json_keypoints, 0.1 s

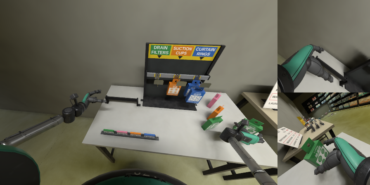R 422 -662 67, 71 -59 -37, -64 -77 0, 96, tips 15 -12 123, 24 105 125, 6 106 125, -10 41 66, -21 39 59. L 509 309 188, 60 -71 -38, -76 -65 1, 96, tips 15 12 123, 24 -105 125, 6 -107 125, -10 -40 66, -21 -39 59. Base. Head 6 43. Camera 87 8 652, 72 7 -69, 10 -100 0
{"right": {"points": [336.5, -591.6, 111.7, 459.1, -617.7, 66.6, 385.3, -707.2, 66.9], "thumb": [15.1, -12.1, 123.0], "index": [23.7, 104.5, 124.7], "middle": [6.5, 106.4, 125.5], "ring": [-9.6, 40.6, 66.1], "little": [-21.1, 39.5, 59.3]}, "left": {"points": [437.5, 394.0, 233.5, 464.8, 271.4, 188.7, 553.4, 346.4, 187.9], "thumb": [15.2, 12.3, 123.0], "index": [24.3, -105.2, 124.5], "middle": [6.0, -106.6, 125.4], "ring": [-9.8, -39.8, 66.1], "little": [-21.1, -38.7, 59.2]}, "base": [0.0, 0.0, 0.000], "head": [0.099, 0.751]}

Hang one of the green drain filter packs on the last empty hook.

{"right": {"points": [345.4, -599.7, 107.1, 468.0, -625.7, 61.8, 394.1, -715.2, 62.0], "thumb": [15.1, -12.4, 123.4], "index": [23.7, 105.5, 124.8], "middle": [6.4, 105.9, 125.4], "little": [-21.7, 39.6, 58.8]}, "left": {"points": [437.2, 394.2, 233.6, 464.5, 271.6, 188.9, 553.1, 346.5, 188.1], "thumb": [15.4, 12.1, 123.1], "index": [24.2, -105.4, 124.6], "ring": [-9.8, -39.9, 66.1], "little": [-20.8, -38.6, 59.2]}, "base": [0.0, -0.1, 0.000]}
